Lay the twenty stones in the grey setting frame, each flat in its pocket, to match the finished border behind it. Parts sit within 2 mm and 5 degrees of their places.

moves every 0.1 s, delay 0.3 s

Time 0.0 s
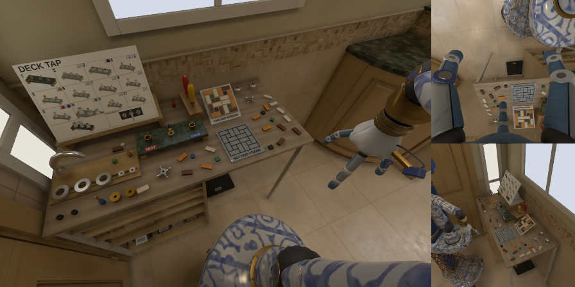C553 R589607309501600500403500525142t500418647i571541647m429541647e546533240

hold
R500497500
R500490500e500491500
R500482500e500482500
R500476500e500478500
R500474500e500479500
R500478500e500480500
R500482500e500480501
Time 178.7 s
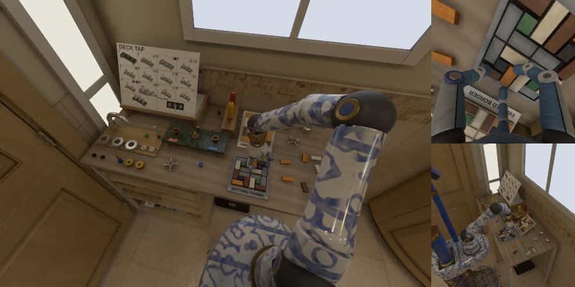C553 R550682356518598498404518523048t500467646i527514646m471517646e569563309

R507494499501501500500i505504502
R518494498501507499500i502501500
R530494497502513499500i499497499
R544496496504521500500i498496499
R554498494505526500500i498497500
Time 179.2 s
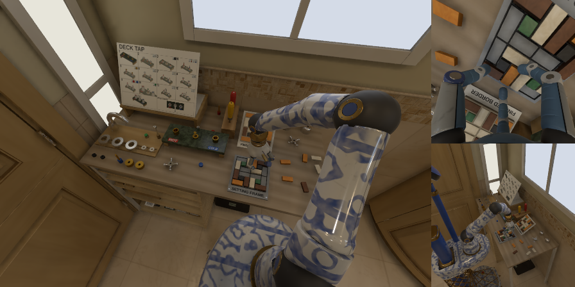C553 R551680356518598498404517524054t500467647i531520647m471517646e570562307

R561499493505528499500e521496483
R565499493505529499500e523499483
R566500493505529501500e525501483
R565500493505528503500e527504483
R563499493505528505500e529507483
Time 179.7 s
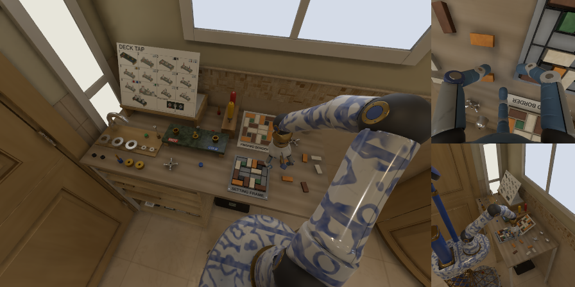C553 R575679353518598498421515559052t500467647i530517647m471517646e577559300

R559499493504529506500e529511484
R550500494503529507500
R540501496503528507500
R527502498502522505500
R517502498501515504500
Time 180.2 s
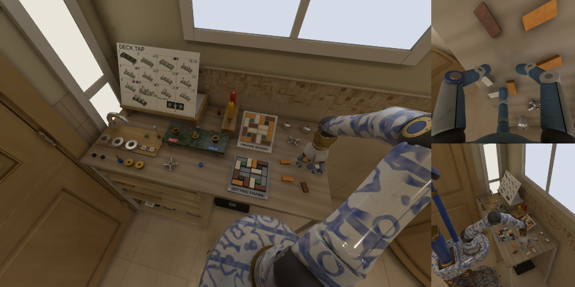C553 R612678349508600499467504594052t500467647i530517647m471517646e595563289

R508501499501508502500
hold
hold
hold
R500505499t500503500i496498500m502498500
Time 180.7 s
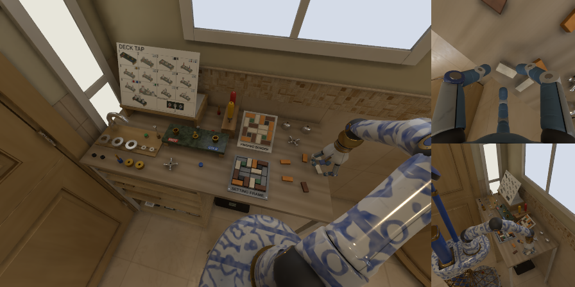C553 R622679348500600500496500600052t500467647i530517647m471517646e600567287

R499511499499499500500t500505500i495497500m504498500
R499512500t500505500i495497500m504498500
R500510501t500504500i496498500m504498500
R500507500m504498500
R500505500t500503499i495497498m504498499
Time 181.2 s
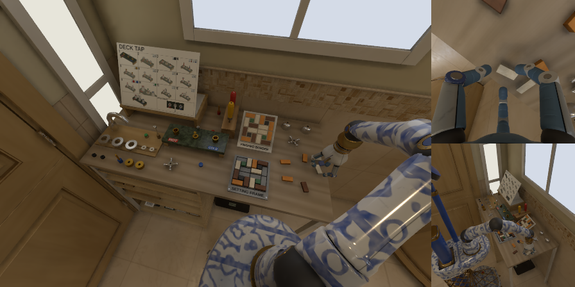C553 R622682347500600500496500600047t500469647i527516647m472516646e600568288

Rt500501500i499499500m501499500
Rm500499500
hold
hold
Rt500503500i497499500m502499501
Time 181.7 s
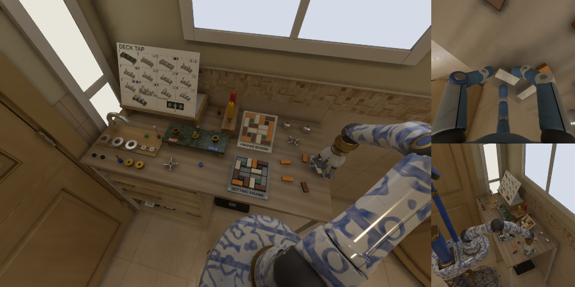C553 R622685347500600499496501600036t500474646i522512646m477514646e601570290

R500500499501501501500t500505500i495497500m504498501
Rt500505500m504498500
Rt500505500i495497500m505497500
Rt500505500i495497500m505497500
Rt500505500i495497500m505498500
Rt500505500i495497500m505497500
Rt500501500i498499499m502499499
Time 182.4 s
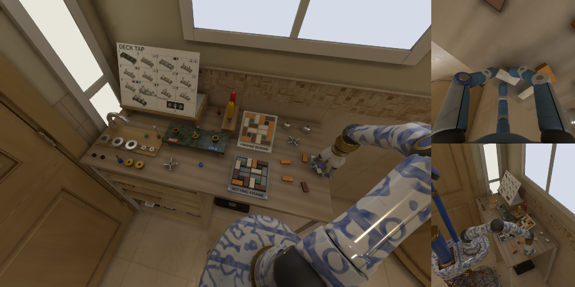C553 R622685347499600500497500600027t500479647i518510647m480511647e601570289

Rt500503498i494497497m505497497
Rt500505497i492495495m508496496
Ri493496496m507497497
R500500500t500504498i492496496m507497497
R500496499i493497497
R499491499500499500500t500501500
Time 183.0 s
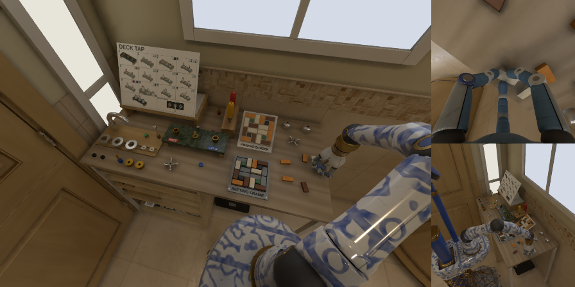C553 R622685347499600500497500600016t500484646i514507646m485508646e601570289

R492484499500494500500i494498498m506499498
R482479498500489500500t500500501i495499498m505499498
R467482496500483500500
R453488495500478500500
R447494494500475500500m504500499e485484497
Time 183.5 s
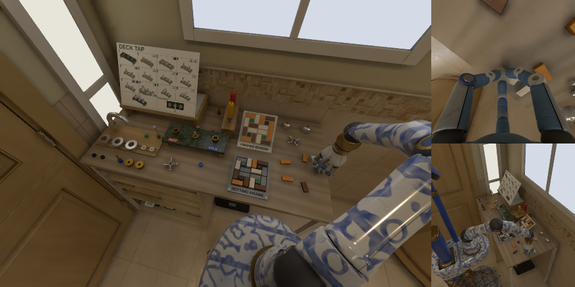C553 R620681347499600500493500600014t500487645i514506646m485507646e600567288

R446497495500475500500e487487499
R446499494500475500500
R445500494500475501500t500501499i495499498m505499498
R445500494500475501500i494499498m506498497
R446500494500475500500t500501499i493498497m507497497
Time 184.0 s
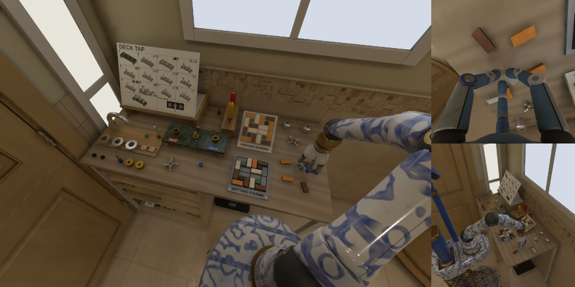C553 R597676345500600501455500589014t500487646i513506646m485507646e592558285

R447500495500476500500t500501499
R447500495500475501500
R453501495500475501500
R462503496500477500500
R474506497500481500500e497506510
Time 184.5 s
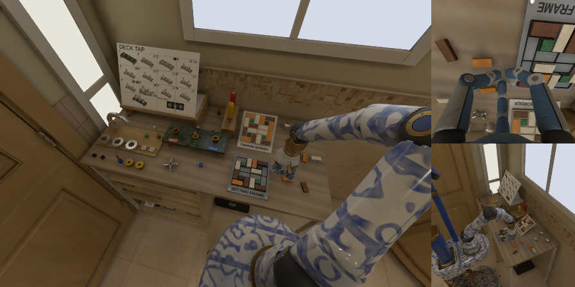C553 R568676342501600501420500560012t500488644i513505646m485506646e582553289

R484506498500486501500
R493504499500492501500
hold
hold
hold
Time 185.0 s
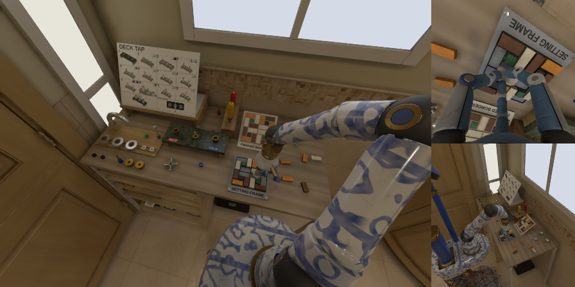C553 R550678340500600501403500526012t500489644i513505646m485506646e578554294

hold
hold
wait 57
R499500500499501498500
R498500500498502497500
R497501500498502496500
